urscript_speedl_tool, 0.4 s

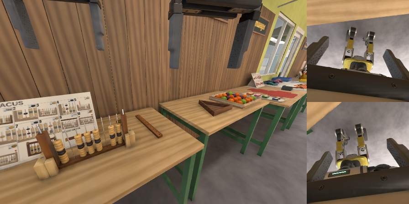R 95 -4 198, 0 100 0, 98 0 18, 110. L -170 -40 230, 0 100 0, 98 0 18, 110. Base. Head -10 20. Camera 433, 0 35 94, 100 0 0

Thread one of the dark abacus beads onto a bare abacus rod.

speedl(in_tool([0.001, -0.003, -0.002, 0.00, 0.00, 0.00]), a=5) # right
rq_move(0) # right
speedl(in_tool([0.001, -0.003, 0.000, 0.00, 0.00, 0.00]), a=5) # left
rq_move(0) # left
set_base([0.137, 0.010, 0.397])
set_head([0.00, 0.00])
